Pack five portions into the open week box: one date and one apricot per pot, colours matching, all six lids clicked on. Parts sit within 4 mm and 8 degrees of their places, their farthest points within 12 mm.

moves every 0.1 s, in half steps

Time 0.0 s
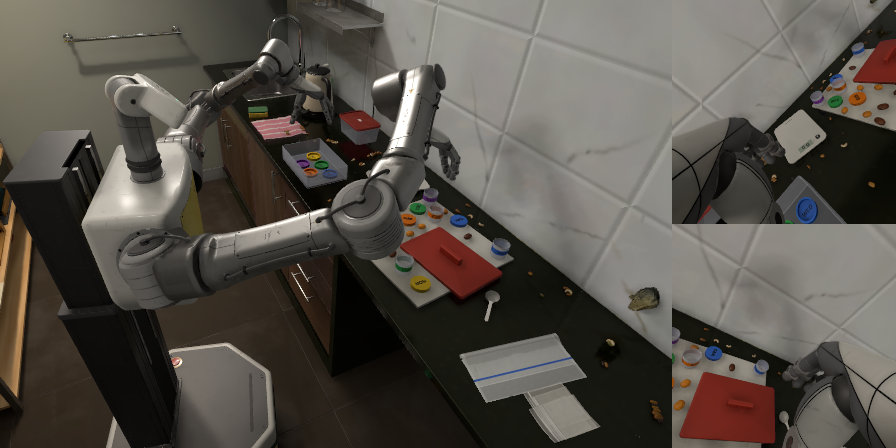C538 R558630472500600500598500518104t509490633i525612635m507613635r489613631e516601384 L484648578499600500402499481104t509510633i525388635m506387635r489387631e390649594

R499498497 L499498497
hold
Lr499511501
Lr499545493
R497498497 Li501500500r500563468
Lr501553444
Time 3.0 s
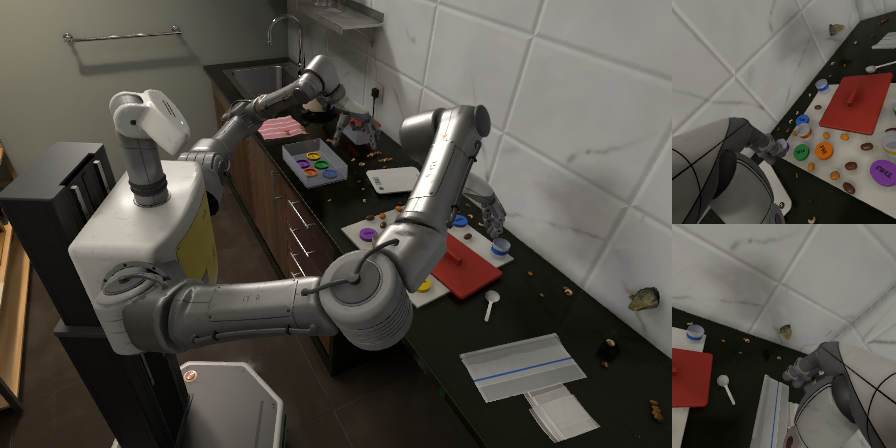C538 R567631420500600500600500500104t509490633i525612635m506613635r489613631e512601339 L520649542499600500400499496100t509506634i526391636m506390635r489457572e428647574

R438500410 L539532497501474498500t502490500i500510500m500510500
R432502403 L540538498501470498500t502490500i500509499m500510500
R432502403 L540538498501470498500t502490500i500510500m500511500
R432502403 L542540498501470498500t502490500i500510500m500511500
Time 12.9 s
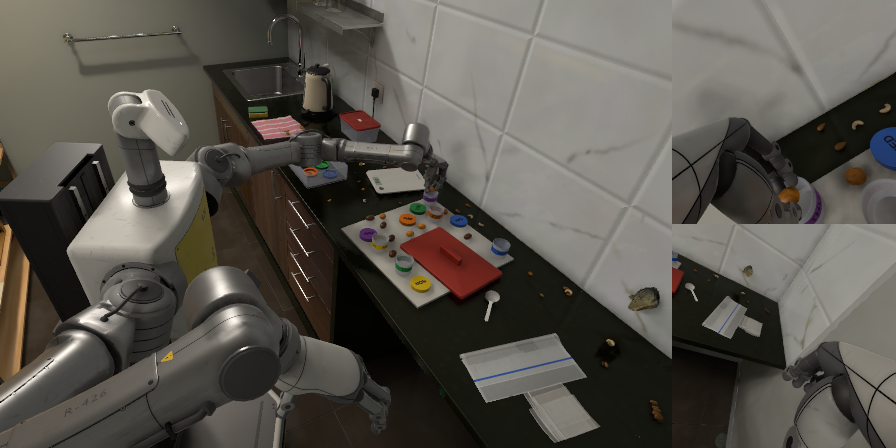C538 R503634324500600500600500501104t509490633i525612635m506613635r489613631e408600273 L589695557500600500419500442015t516468634i526437635m507435636r489456564e481660552

hold
hold
L500500500
hold
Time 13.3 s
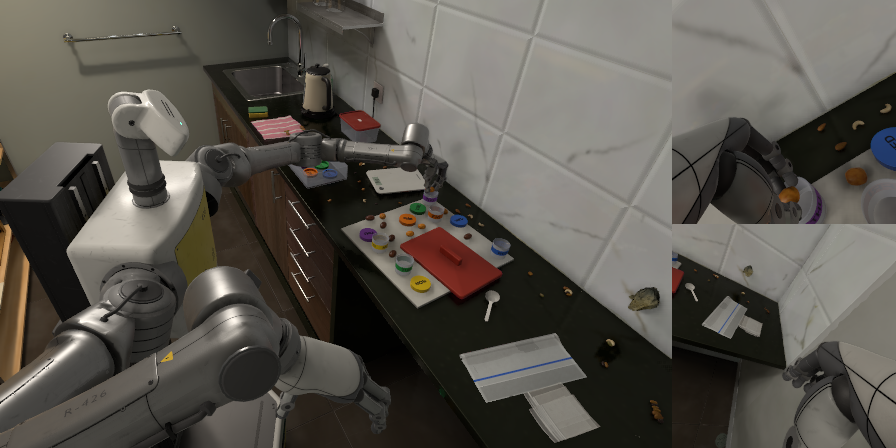C538 R503634324500600500600500501104t509490633i525612635m506613635r489613631e409600273 L589695557500600500419500442015t516468634i526437635m507435636r489456564e481660552

Lt501497499i500501500m500502499
Lt500501500i500501500m500501500
Li500499500m500499500
hold
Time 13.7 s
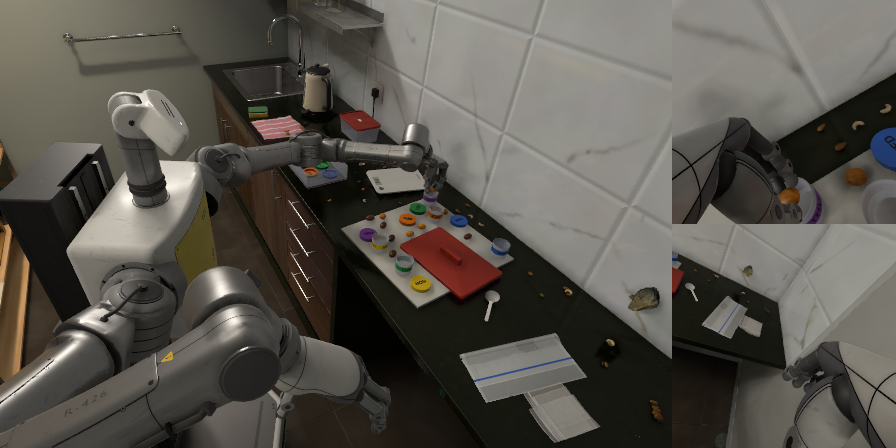C538 R503634324500600500600500501104t509490633i525612635m506613635r489613631e409600273 L590695557500600500419500442018t515469634i526436635m507434636r489456564e481660552

Lt500501500i500498500m500498500
Li500498500
Lt500503500i500497500m500497500
Lt500501500i500496500m500496500r500501502
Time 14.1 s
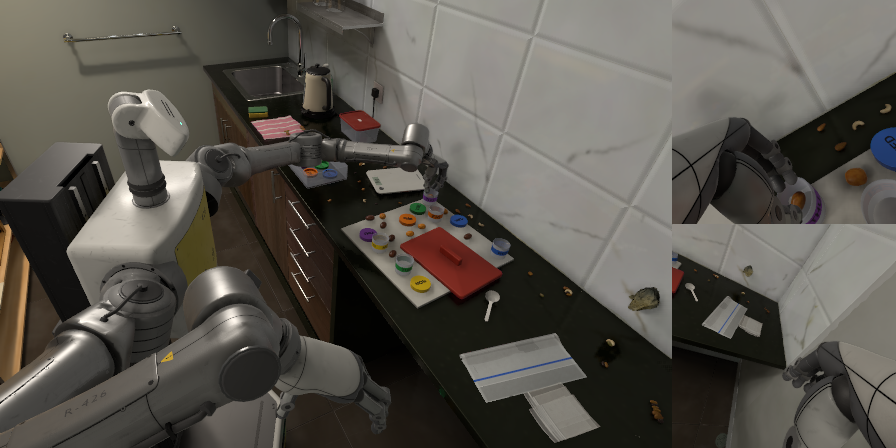C538 R503634324500600500600500501104t509490633i525612635m506613635r489613631e409600273 L590695557500600500419500442022t515471634i526433635m507432636r489456564e481660552

Lt500499500i500496500r500501505
Lm500499499r500501505
L488490492500504500500t500501500i500496500m499498499r500500504
L471476478500510500500m499497500
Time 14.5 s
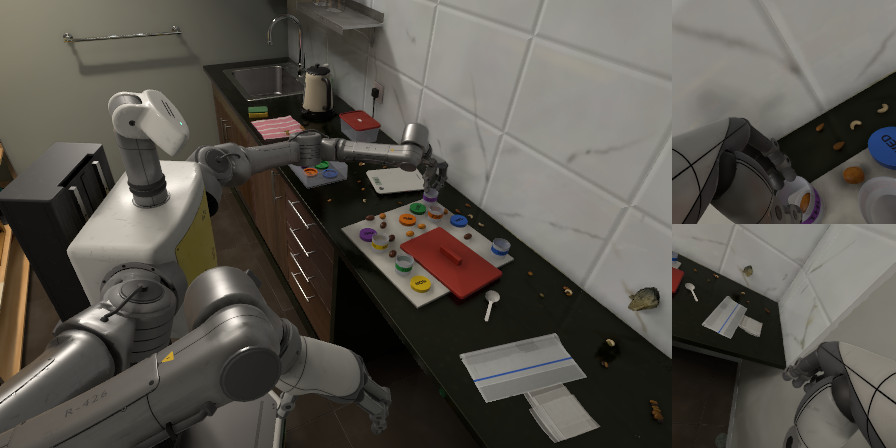C538 R503634324500600500600500501104t509490633i525612635m506613635r489613631e409600273 L588694556500600500418500443025t515470634i526429635m507429635r489457570e480660552

L449470461500520500500r500500502
L428476442498532499500m500499500
L415486430498540499500
L412492427499542502500
